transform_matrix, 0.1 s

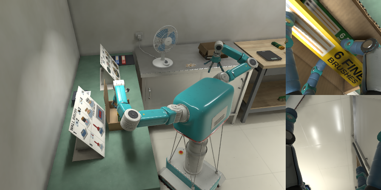R 232 -467 135, 2 -1 -100, 0 -100 1, 126, tips 0 -73 123, 94 0 110, 0 72 123, -94 0 110. L 420 435 108, 17 -5 -98, -58 -81 -6, 35, tips 0 24 122, 75 0 122, 0 -24 123, -82 0 118. Base. Camera -519 1042 1045, 60 -53 -60, -68 -74 -2
right matrix: 1.000 -0.003 0.018 0.232 -0.003 -1.000 -0.005 -0.467 0.018 0.005 -1.000 0.135; gripper: 0.126; thumb: 0.000 -0.073 0.123; index: 0.094 0.000 0.110; middle: 0.000 0.072 0.123; ring: -0.094 0.000 0.110
left matrix: 0.798 -0.578 0.171 0.420 -0.579 -0.814 -0.050 0.435 0.168 -0.059 -0.984 0.108; gripper: 0.035; thumb: 0.000 0.024 0.122; index: 0.075 0.000 0.122; middle: 0.000 -0.024 0.123; ring: -0.082 0.000 0.118
base: 0.000 0.000 0.000

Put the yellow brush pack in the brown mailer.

right matrix: 1.000 -0.003 0.018 0.232 -0.003 -1.000 -0.005 -0.468 0.018 0.005 -1.000 0.135; index: 0.097 0.000 0.107; ring: -0.096 0.000 0.109
left matrix: 0.798 -0.578 0.171 0.420 -0.579 -0.814 -0.050 0.434 0.168 -0.059 -0.984 0.097; gripper: 0.019; thumb: 0.000 0.013 0.118; middle: 0.000 -0.011 0.117; ring: -0.078 0.000 0.120
